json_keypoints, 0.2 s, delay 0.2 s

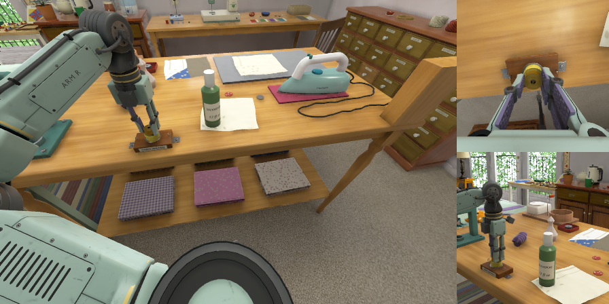R 676 194 69, 1 1 -100, -5 -100 -1, 31. Base. Camera 235 -8 415, 67 -7 -74, -10 -100 0
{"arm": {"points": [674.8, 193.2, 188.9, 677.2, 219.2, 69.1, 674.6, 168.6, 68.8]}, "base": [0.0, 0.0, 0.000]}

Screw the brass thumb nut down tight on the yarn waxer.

{"arm": {"points": [674.5, 192.8, 188.8, 665.7, 223.9, 69.1, 683.8, 163.6, 68.6]}, "base": [-0.1, 0.0, 0.000]}
